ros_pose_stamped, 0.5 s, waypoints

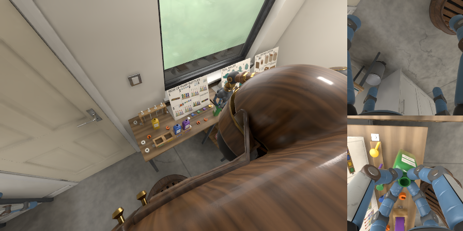R 395 -737 961, 0 0 -100, -66 75 -1, 18, tips 0 -20 179, 19 0 179, 0 17 179, -19 0 179. L 366 513 1194, 0 0 -100, 0 -100 0, 195, tips 0 110 179, 110 0 179, 0 -110 179, -110 0 179. Base. Head -35 55. Camera 92 -43 1731, 47 -33 -82, -57 -82 0
right_pose: {position: {x: 0.3947, y: -0.7372, z: 0.9614}, orientation: {x: -0.356, y: 0.935, z: -0.002, w: 0.001}}
right_gripper: {position: 0.0182}
right_thumb: {thumb_x: 0.0000, thumb_y: -0.0204, thumb_z: 0.1787}
right_index: {index_x: 0.0190, index_y: -0.0003, index_z: 0.1785}
right_middle: {middle_x: -0.0001, middle_y: 0.0174, middle_z: 0.1787}
right_ring: {ring_x: -0.0189, ring_y: 0.0000, ring_z: 0.1787}
left_pose: {position: {x: 0.3660, y: 0.5130, z: 1.1945}, orientation: {x: 1.000, y: 0.000, z: -0.001, w: 0.000}}
left_gripper: {position: 0.1954}
left_thumb: {thumb_x: 0.0000, thumb_y: 0.1098, thumb_z: 0.1788}
left_index: {index_x: 0.1098, index_y: 0.0000, index_z: 0.1788}
left_middle: {middle_x: 0.0000, middle_y: -0.1098, middle_z: 0.1788}
left_ring: {ring_x: -0.1098, ring_y: 0.0000, ring_z: 0.1788}
base: {forward: 0.0000, left: 0.0000, turn_left: 0.000}
head: {pan: -0.607, tilt: 0.963}

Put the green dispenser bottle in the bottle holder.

right_pose: {position: {x: 0.4060, y: -0.6350, z: 1.0730}, orientation: {x: -0.278, y: 0.961, z: 0.001, w: 0.000}}
right_gripper: {position: 0.0037}
right_thumb: {thumb_x: 0.0000, thumb_y: -0.0130, thumb_z: 0.1752}
right_index: {index_x: 0.0077, index_y: -0.0003, index_z: 0.1724}
right_middle: {middle_x: 0.0001, middle_y: 0.0052, middle_z: 0.1721}
right_ring: {ring_x: -0.0075, ring_y: 0.0002, ring_z: 0.1725}
left_pose: {position: {x: 0.3656, y: 0.5137, z: 1.1943}, orientation: {x: 1.000, y: 0.000, z: 0.000, w: 0.001}}
base: {forward: 0.0001, left: -0.0001, turn_left: 0.000}
